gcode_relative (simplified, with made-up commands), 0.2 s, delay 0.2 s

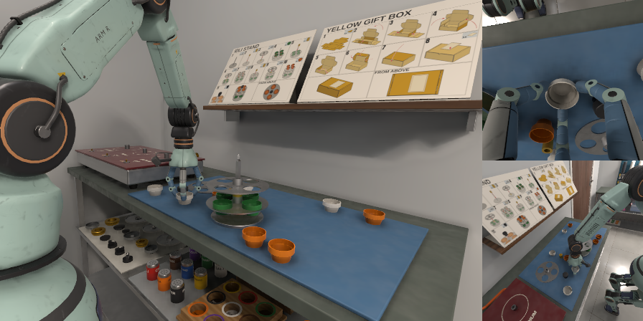R 395 236 43, 0 0 -100, 61 79 0, 48, tips 0 -32 146, 27 16 146, -28 16 146. Base. Camera -63 -448 291, 72 68 -17, 69 -72 2

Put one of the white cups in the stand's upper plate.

G91 G1 X4.8 Y-14.0 Z31.4 A0.0 B0.0 C-0.5 S33.1
